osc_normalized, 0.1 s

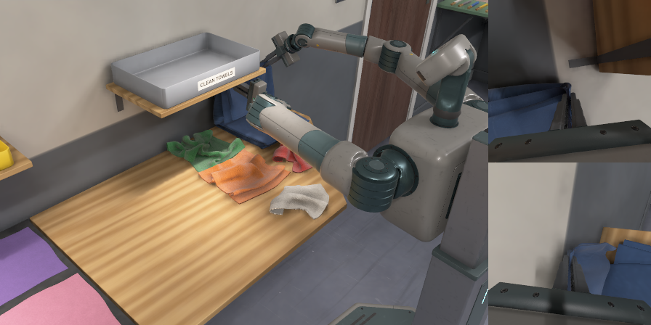R 976 -214 229, 76 10 -65, -64 -9 -76, 7. L 947 -7 219, 98 13 16, -15 -3 99, 8. Base. Camera -446 1063 1015, 64 -53 -56, -63 -77 0

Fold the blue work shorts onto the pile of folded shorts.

[-0.049, -0.008, -0.056, 0.000, 0.000, 0.000, 0.93, -0.050, -0.008, -0.055, -0.007, 0.063, -0.001, 0.90, 0.000, 0.000, 0.000]
